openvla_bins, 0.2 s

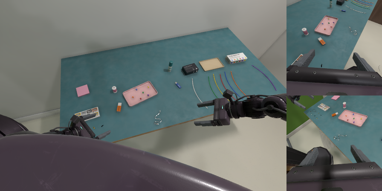R 254 84 657, -72 20 66, 35 -73 59, 94. L -207 137 695, 56 -15 81, 69 62 -36, 110. Camera 1626, 0 -52 -86

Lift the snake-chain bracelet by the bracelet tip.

120 124 133 123 143 143 124 132 124 128 126 128 130 162
